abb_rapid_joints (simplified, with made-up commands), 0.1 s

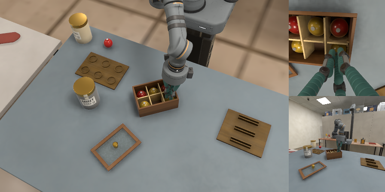R joints 54 -88 44 74 -26 68 -67, 555 106 69, 11 -6 -99, -99 6 -11, 9. Torso joints 922. Base. Camera 1156 337 1142, -44 -27 -86, -44 90 -5
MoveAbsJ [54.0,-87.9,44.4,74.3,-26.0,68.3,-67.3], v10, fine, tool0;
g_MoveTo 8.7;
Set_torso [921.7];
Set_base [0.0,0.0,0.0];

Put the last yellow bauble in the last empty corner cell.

MoveAbsJ [53.5,-87.6,44.6,74.1,-26.5,68.8,-67.3], v20, fine, tool0;
g_MoveTo 23.7;
